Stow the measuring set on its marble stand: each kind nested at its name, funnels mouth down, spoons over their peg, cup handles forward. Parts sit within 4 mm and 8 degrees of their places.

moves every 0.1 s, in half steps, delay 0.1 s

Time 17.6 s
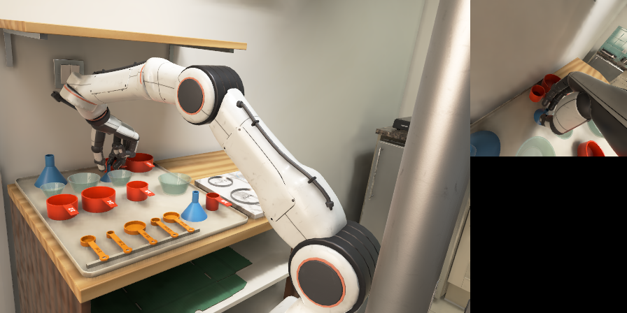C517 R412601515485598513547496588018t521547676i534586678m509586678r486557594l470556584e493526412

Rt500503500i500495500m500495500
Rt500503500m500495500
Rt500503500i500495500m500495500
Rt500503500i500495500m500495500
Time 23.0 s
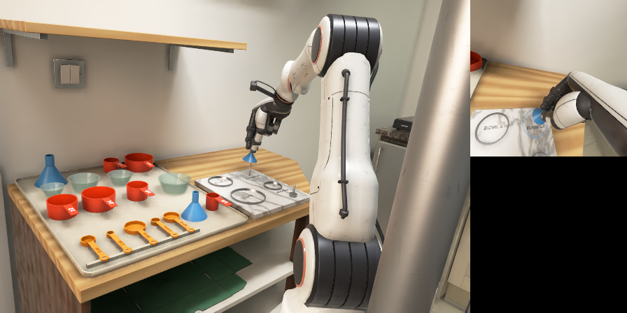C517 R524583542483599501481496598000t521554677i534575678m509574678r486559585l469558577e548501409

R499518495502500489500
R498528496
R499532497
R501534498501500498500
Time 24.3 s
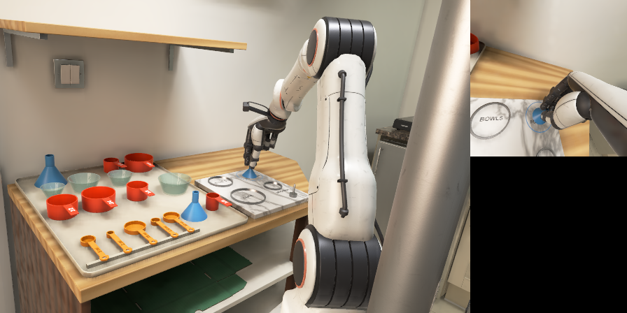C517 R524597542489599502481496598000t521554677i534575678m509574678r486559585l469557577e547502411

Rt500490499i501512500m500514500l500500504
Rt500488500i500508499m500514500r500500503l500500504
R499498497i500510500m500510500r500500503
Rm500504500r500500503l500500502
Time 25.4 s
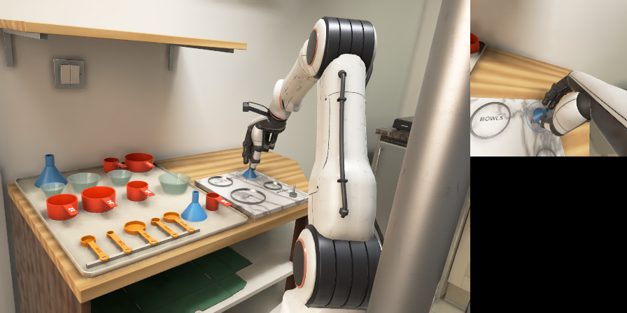C517 R524597542489599502481496598027t521542677i534590678m509590678r486557593l469555585e547502411

R501484498
R499472495
R494464487500498500500
R484466468500492500500
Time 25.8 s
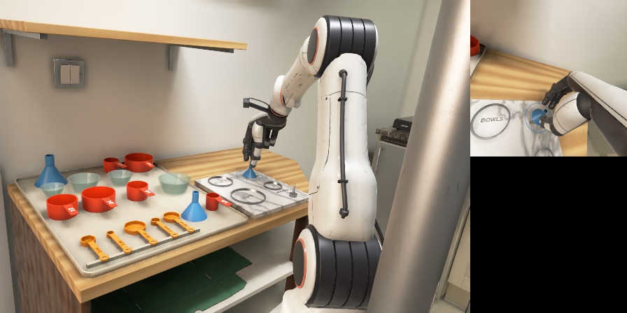C517 R524593541489599502481496598027t521542677i534590678m509590678r486557594l470555585e547501410

R471480446501486498500
R461494424502480497500
R452498404500476496500
R445498391499474497500
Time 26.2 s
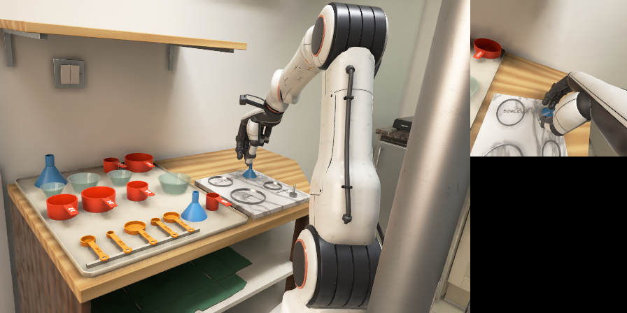C517 R516590526492600502467495594027t521542677i534590678m509590678r486557594l470555585e546496397

R440498388499472497500
R442498389499470497500
R441500387499470497500
R443500388499472497500
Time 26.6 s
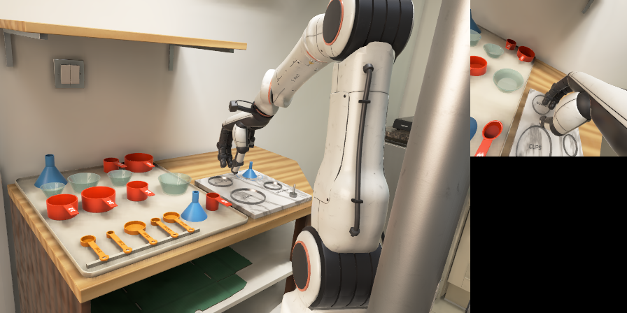C517 R503590502494600503448495585027t521542677i534590678m509590678r486557594l470555585e547492379

R442500385499470497500
R443498388499470497500
R446500394498472499500
R451500406498476499500
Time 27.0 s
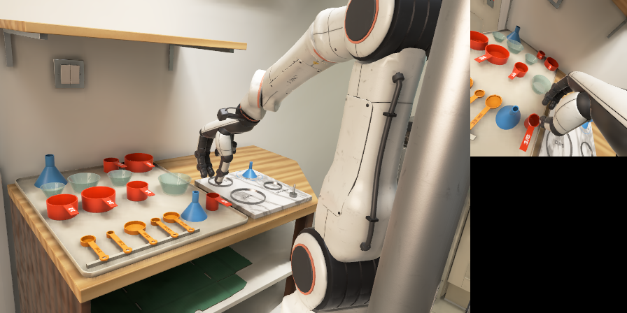C517 R493589481497600504433495574027t521542677i534590678m509590678r486557594l470555585e549492367

R461500424498480499500
R473500447497486501500
R486500473497492501500
R494500490
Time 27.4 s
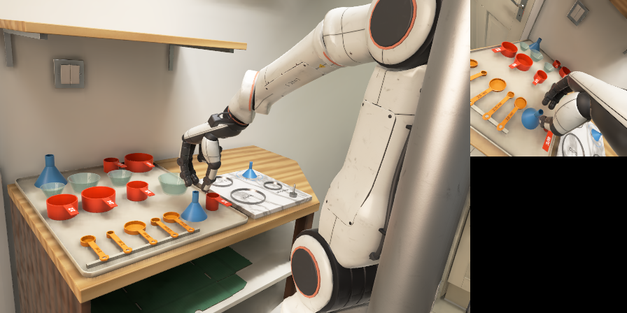C517 R485590467497600504424495565027t521542677i534590678m509590678r486557594l470555585e554493357

hold
R500498500
R500498500
hold
hold
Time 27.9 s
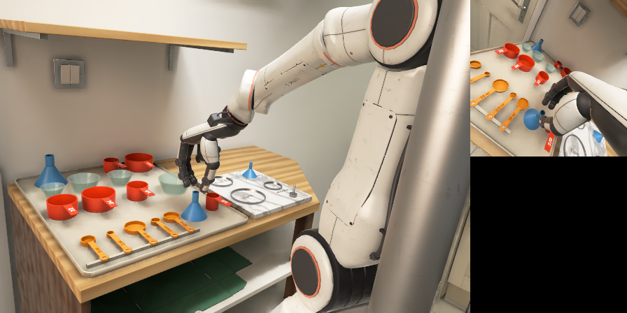C517 R485590466497600503424496565027t521542677i534590678m509590678r486557594l470555585e554493357

hold
hold
R501500503
hold
R502500501
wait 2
R500502500
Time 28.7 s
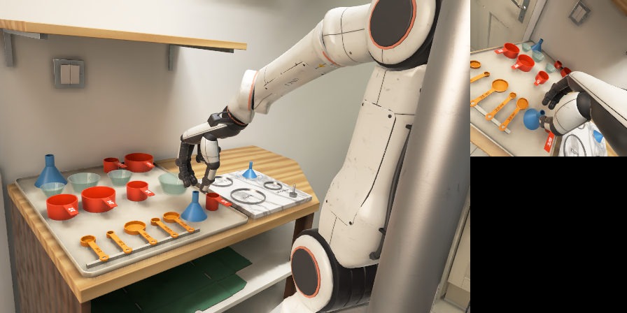C517 R485590466497600503424496565027t521542677i534590678m509590678r486557594l470555585e554493357

R498506499
R499516497
R501522498501500503500
R501526498
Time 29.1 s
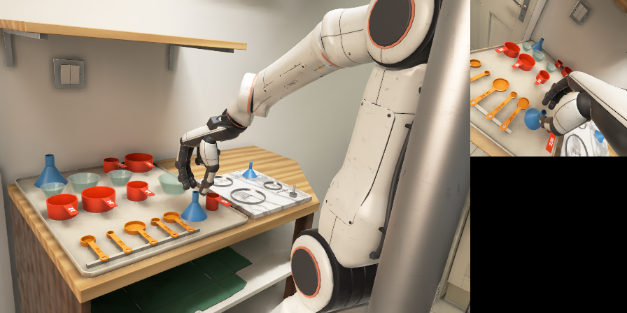C517 R485593466496600503424495565027t521542677i534590678m509590678r486557594l470555585e553493358

R501526498
R500518500
R500508500
hold
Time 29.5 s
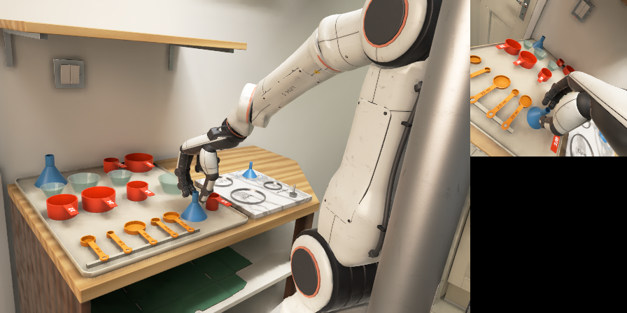C517 R485597466496600503424495565027t521542677i534590678m509590678r486557594l470555585e553493360

hold
hold
Rt500505500i500495500m500495500
hold
Rt500505500i500495500m500495500
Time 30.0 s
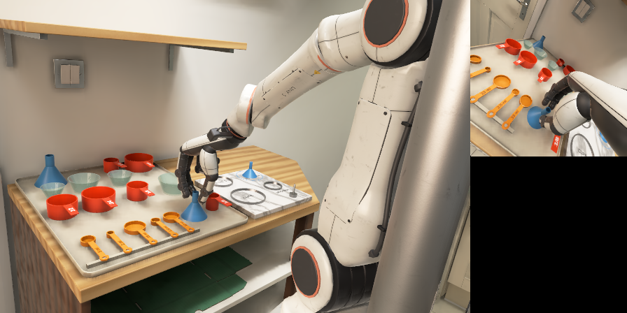C517 R485597466496600503424495565022t521545677i534588678m509588678r486557594l470555585e553493360

Rt500504500i500495500m500495500
Rt500504500i500495500m500495500
Rt500504500i500494500m500495500
Rt500504500i499494500m500495500
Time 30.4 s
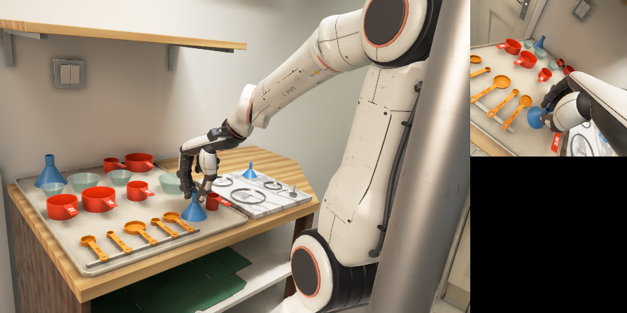C517 R485597466496600503424495565011t522549677i534581678m509582678r486557594l470555585e553493360

Rt500499500i499494500m500500499
Rt500503499i499498499m500498499
Rt500507498m500497499r500500497l500501497
Rt500506498i500500499m500498499r500500496l501500496
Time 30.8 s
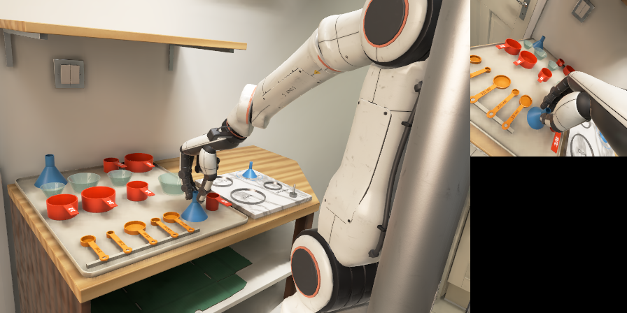C517 R485597466496600503424495565009t521549677i534578678m509580678r486557593l470555585e553493360

Rr500500496l501500496
Rt500504499r500501496l500501497
Ri499498499
hold
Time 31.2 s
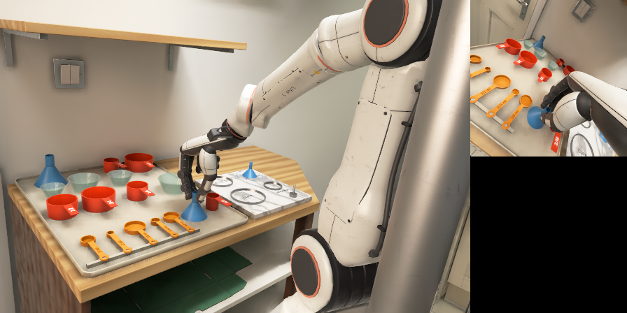C517 R485597466496600503424495565009t522550677i534579678m509581678r486558587l470557579e553493360

R500494500
R500484500
R502464504r500501498l501500499
R506438510
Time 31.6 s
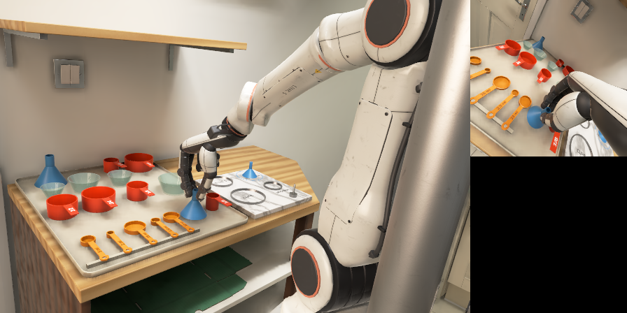C517 R485593466496600503424495565009t521550677i534579678m509581678r486558587l470557579e553493358

R513424526500504500500t500505499
R524428546498508499500l500500499
R536446572498512499500m499497499r499500499
R546474592500514500500t500505498l500501499
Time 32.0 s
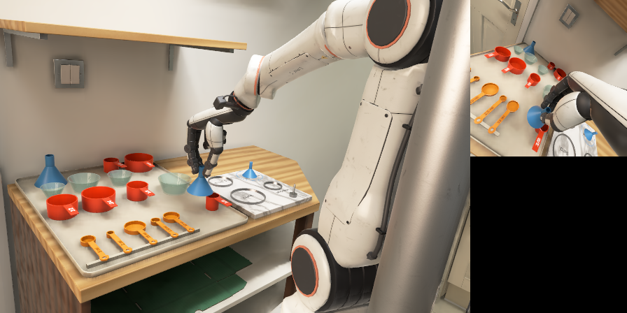C517 R488580473496600503426495568008t522550677i534579678m509581678r486559585l470557578e553493358

R552492605500516500500r500500499l500501499
R557498612501518498500i500497499
R559500613501518498500
R558500611503518499500
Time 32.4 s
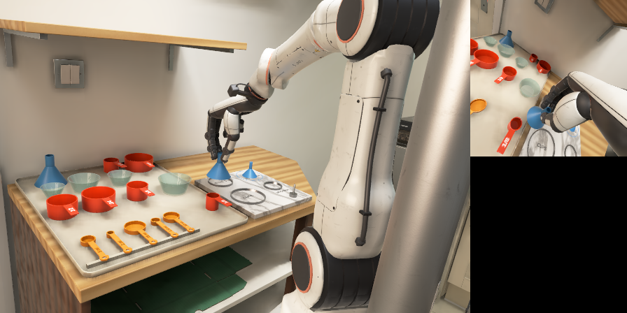C517 R500578496496600503435496576008t522551676i534579678m508580678r486559584l469558577e548492372

R560500614503520499500
R557500612504520498500
R557500612505518499500
R556500610505518499500
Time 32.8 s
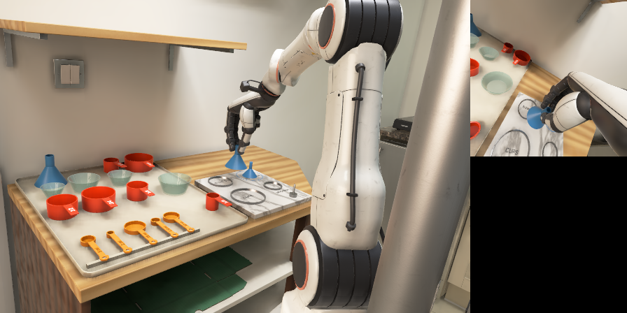C517 R512578521497600503446496584008t522551676i534579678m508580678r486559584l469558577e546494390

R549500594504516500500
R538502573504512500500
R526502550505510499500
R514502524504506498500
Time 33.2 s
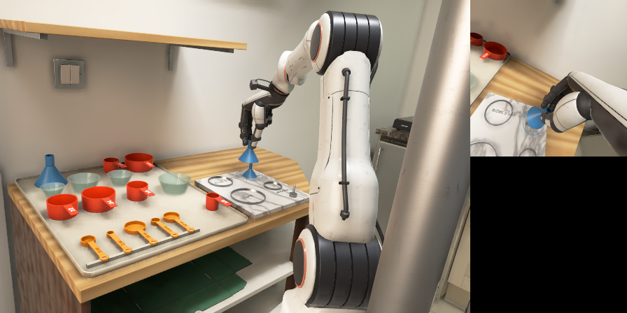C517 R523579541497600503456496589008t522551676i534579678m508580678r486559584l469558577e547500409

R505500508
hold
R498498499
hold
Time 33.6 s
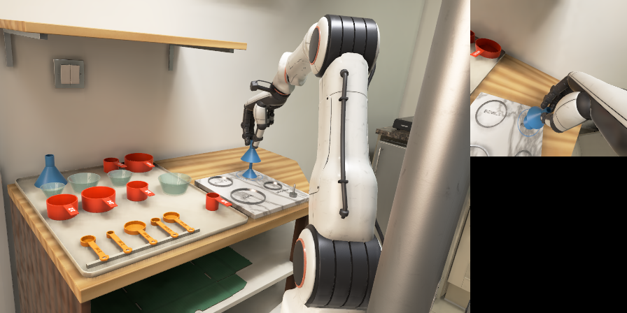C517 R523579542498600504456495590008t522551676i534579678m508580678r486559584l469558577e547501409

hold
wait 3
R500496496
hold
hold
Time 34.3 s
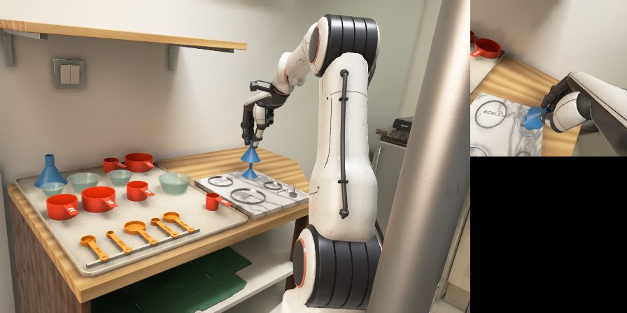C517 R523579542498600505456495590008t522551676i534579678m508580678r486559584l469558577e547501409

hold
R502500497
R502504497503500499500
R502512497
R500522496503500499500
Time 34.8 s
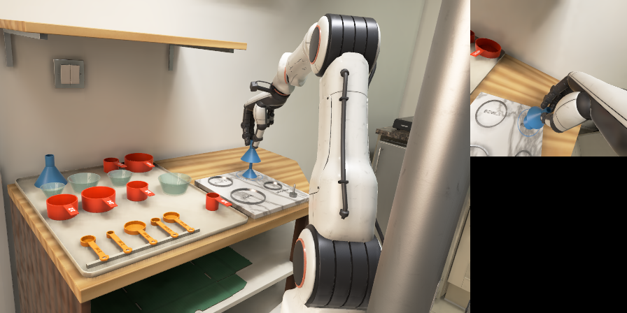C517 R524579542498600505456494590008t522551676i534579678m508580678r486559584l469558577e547501409

R502530497
R500532496
R501532498
R499534497
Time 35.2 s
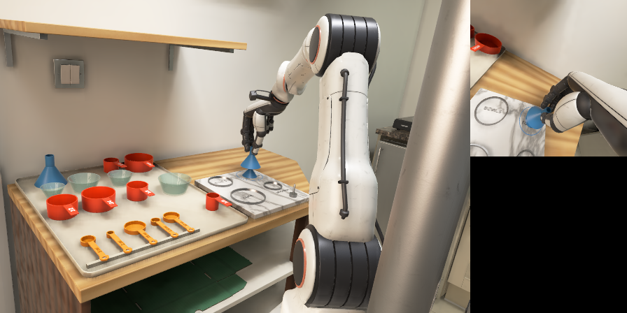C517 R524585542498600506456494590008t522551676i534579678m508580678r486559584l469558577e547501409

R499530497
R499524497
R501516498
R501506498
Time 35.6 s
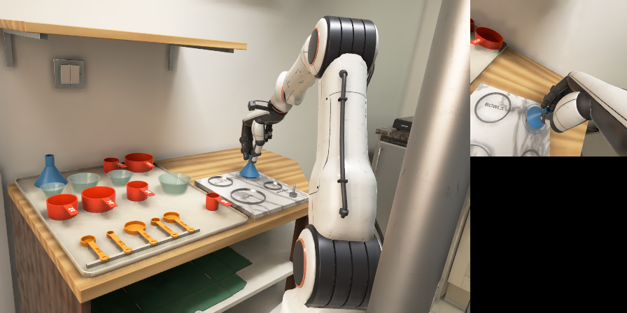C517 R524592541498600506456494590008t522551676i534579678m508580678r486559584l469558577e547501411

hold
R499498497
hold
hold
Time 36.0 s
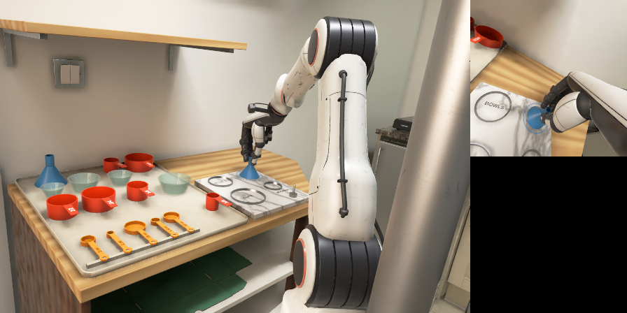C517 R524593542498600507456493590008t522551676i534579678m508580678r486559584l469558577e547502411

Rt500502500i500499500m500499500
Rt499500500i500499500m500499500
Rt500499500i500501500m500501500
Rt500498500i500502500m500502500
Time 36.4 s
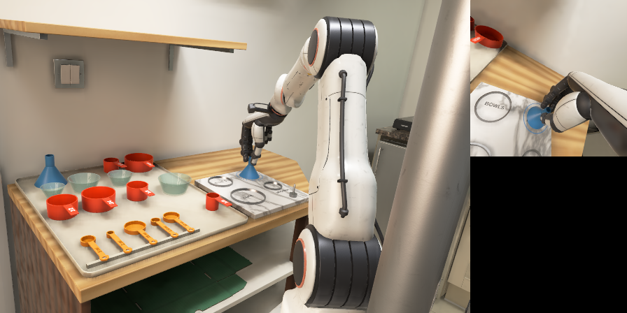C517 R524593542498600507456493590009t521549677i534579678m509581678r486559584l469558577e547502411

Rt500498500i500503500m500503500
Rt500497500i500503500m500503500
Rt500492500i500511500m500509500r500500503l500499502
Rt500492500i500512500m500510500r500499506l501498505
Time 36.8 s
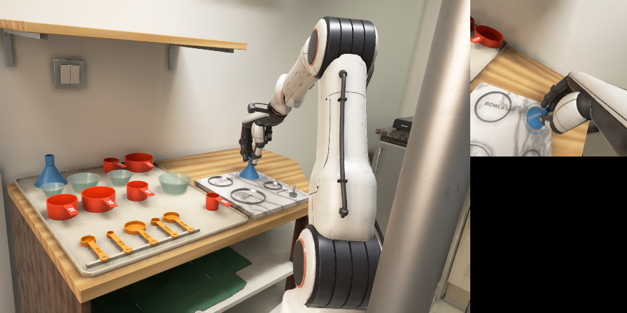C517 R524594542498600507456493590016t521546676i534583678m509584678r486559584l469558577e547502411

Rr500499507l501498505
Rr500498504l501498504
Ri499501500r500500503l500500503
Rr500500502
hold
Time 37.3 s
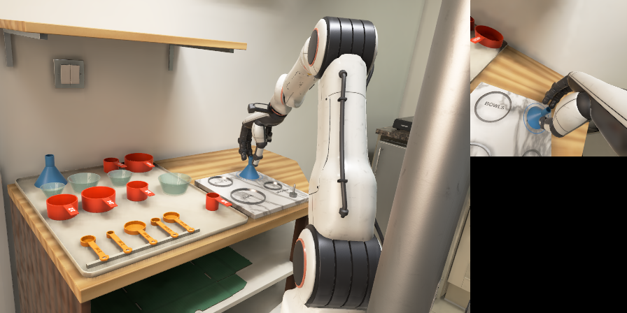C517 R524594542498600506456493590033t521539676i534594678m509594678r486557592l470555584e547502411

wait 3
R501492498
R499480497
R493466496
R482452492499502502500
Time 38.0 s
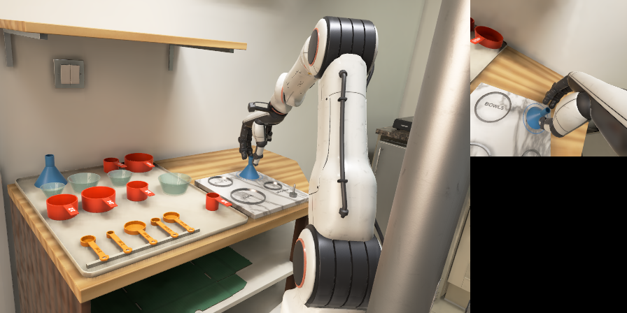C517 R524592542498600506456493590033t521539676i533594678m509594678r486557593l469556584e547501410

R460458486498504503500
R430474477497508505500
R404494469495510509500
R387498464496510511500
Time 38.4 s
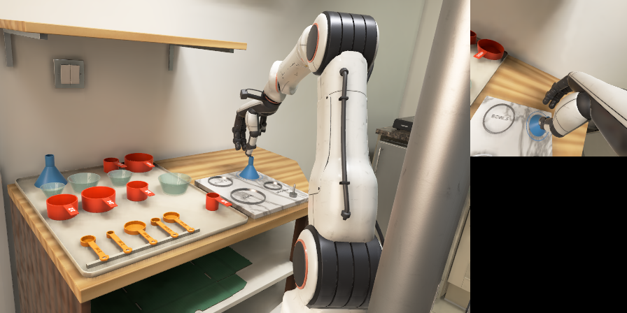C517 R515584539496600505460494591033t521539676i533594678m509594678r486557593l469556584e545500407

R377498460496512511500
R374498461496512511500
R373498460496512514500
R374498461496512514500
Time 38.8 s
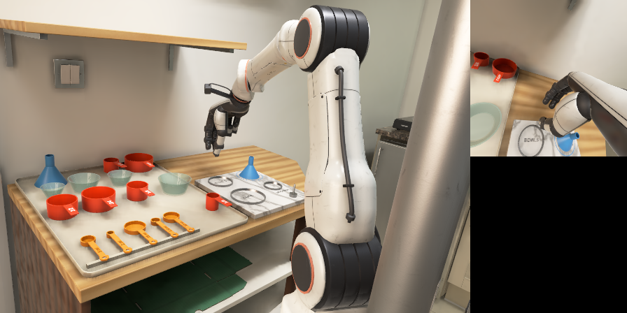C517 R489585531488599502469494595033t521539676i533594678m509594678r486557593l469556584e539499403

R375498459496512514500
R375498459496512514500
R375498459496514514500
R373500460496514514500
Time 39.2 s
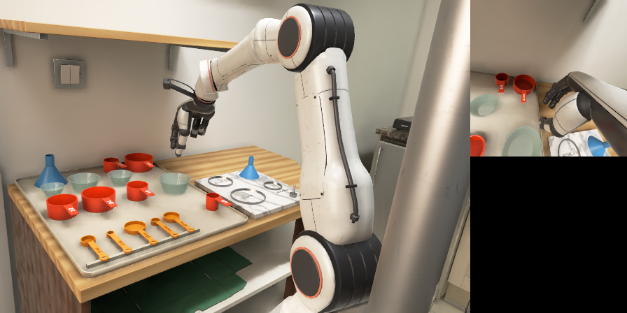C517 R461584523479598501478495597033t521539676i533594678m509594678r486557593l469556584e532499402

R377500460498512515500
R377498460498512515500
R375498459498512515500
R377498460500512516500
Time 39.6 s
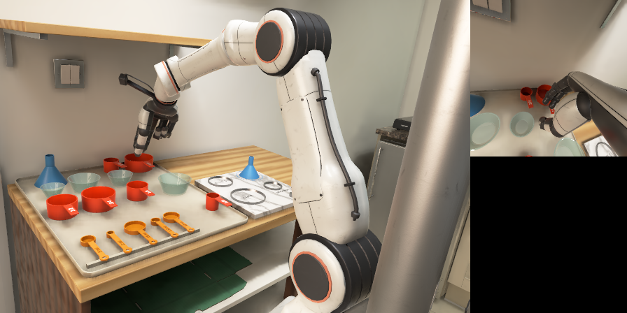C517 R433585514469595501489495599033t521539676i533594678m509594678r486557593l469556584e523502402

R374500458500512516500
R375500459500512516500
R377500460500512516500
R382498461501512514500
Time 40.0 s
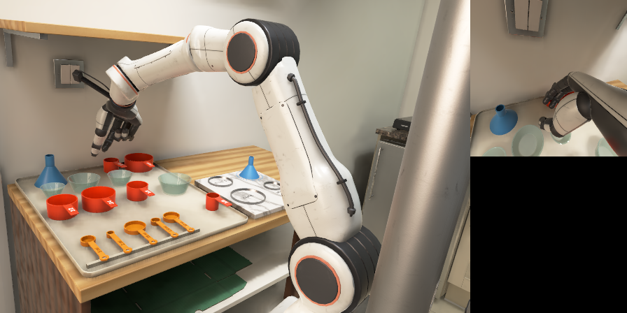C517 R405585506460591503498496600033t521539676i533594678m509594678r486557593l469556584e511507403

R391498464499512513500
R411498471500508512500
R439500481501506510500
R469498489
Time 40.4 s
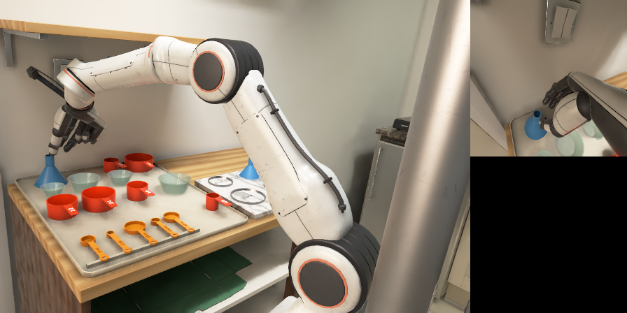C517 R381585499453588507507496600033t521539676i533594678m509594678r486557593l469556584e498515404

R491496495
R500496500
hold
hold
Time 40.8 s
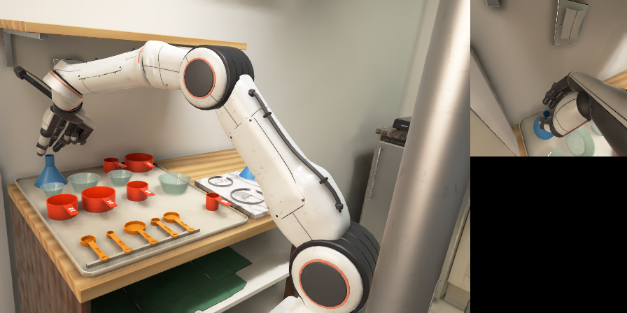C517 R376585497451587508509496600033t521539676i533594678m509594678r486557593l469556584e496517404

R503498499
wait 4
R504498500
hold
R503496502
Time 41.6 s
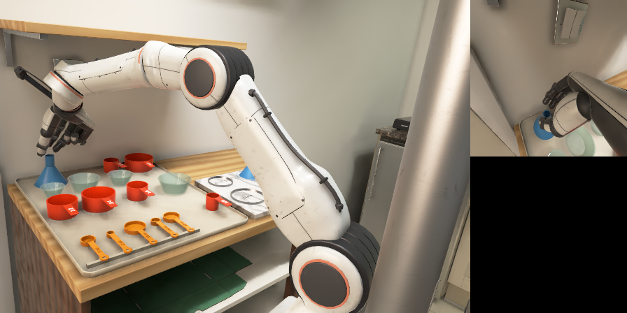C517 R376585497450587508509496600033t521539676i533594678m509594678r486557593l469556584e496517404

hold
R503498499
hold
R503500499
R503504502
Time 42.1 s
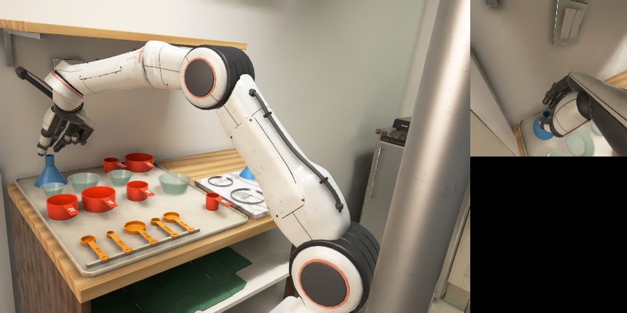C517 R376585498450587508509496600033t521539676i533594678m509594678r486557593l469556584e496517404

R504514505
R503524506
R502530504
R503528499
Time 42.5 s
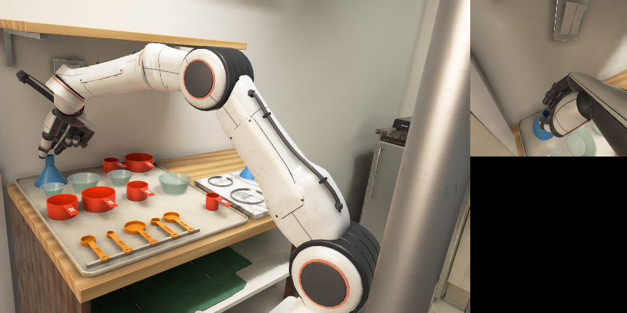C517 R377588499451587508508496600033t521539676i533594678m509594678r486557593l469556584e496518404

R503518499
R503506499
R503500499
hold
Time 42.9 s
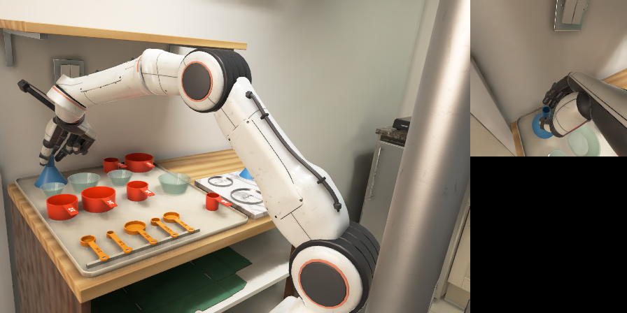C517 R377593499450587508509496600033t521539676i533594678m509594678r486557593l469556584e495519405

hold
Rt500505500i500495500m500495500
hold
Rt500505500i500495500m500495500
Rt500504500i500495500m500495500
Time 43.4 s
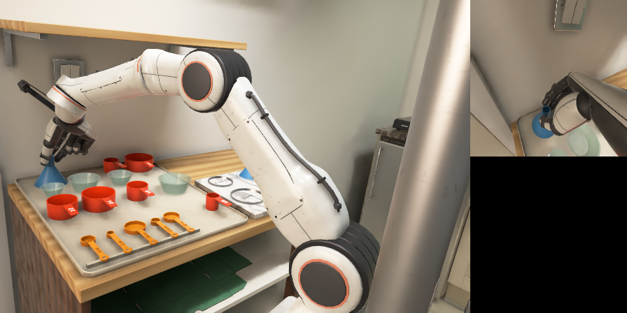C517 R377593499450587508509496600024t521544677i533589678m509589678r486557593l469556584e495519405

Rt500504500i500495500m500495500
Rt500504500i500495500m500495500
Rt500501500i500499500m500499500
Rt500504499i500498499m500498499r500500499l501500499
Rt501506498m500498498r500500496l501501496
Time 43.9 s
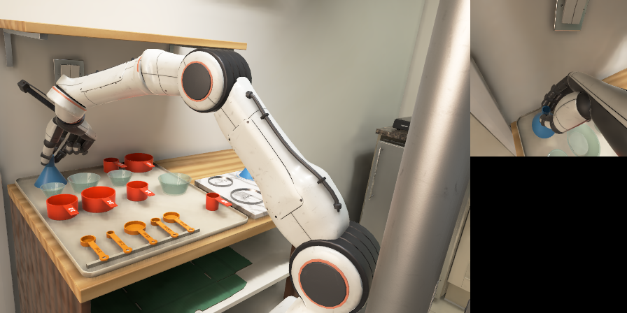C517 R377592499450587508509496600019t521545677i534585679m509585679r486557593l469556584e495519405

Rt501507498i500496499m500496498
Rr500500496l500500496
Rt500506499r499500496l500500497
Ri499497499r499501496l500501497
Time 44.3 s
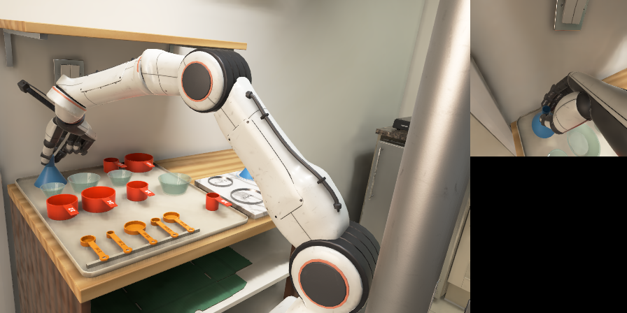C517 R377593499450587508509496600017t522546677i534584678m509584678r486557588l470556579e495519405

hold
Rm500497499r500502498l500501498
R503492499
R503482499
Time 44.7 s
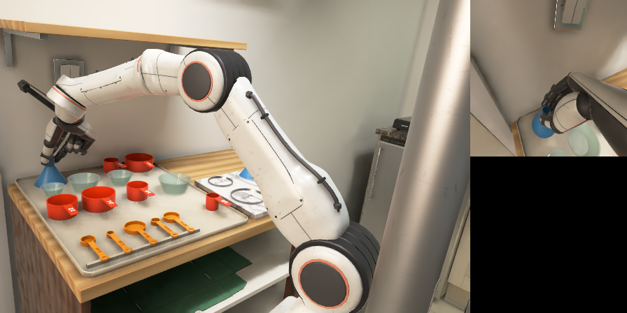C517 R377592499450587508509496600017t521546677i534584678m509584678r486559585l469558576e495519405

R512460503502502501500
R528438507501506498500
R555436514500510500500
R581454520500516500500
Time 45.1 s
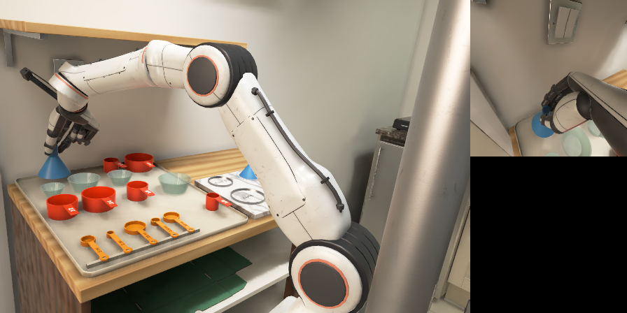C517 R381583500451587510512495599017t521546677i534584678m509584678r486559584l469558576e497516404

R605480527500520500500
R618492532498522499500
R626498535499524497500
R628500536499524497500
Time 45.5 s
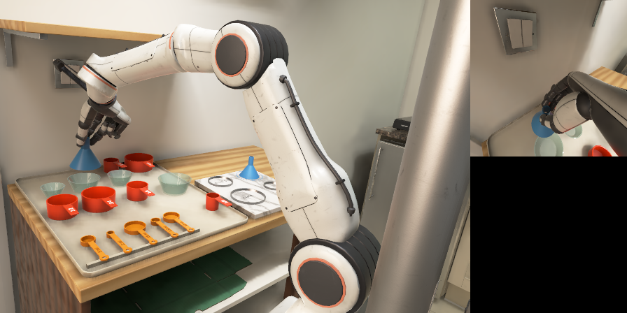C517 R407579507453586518528496596017t521546677i534584678m509584678r486559584l469558576e511505400

R627500533499524497500
R630500535499526497500
R629500534499526497500
R626500535499526497500
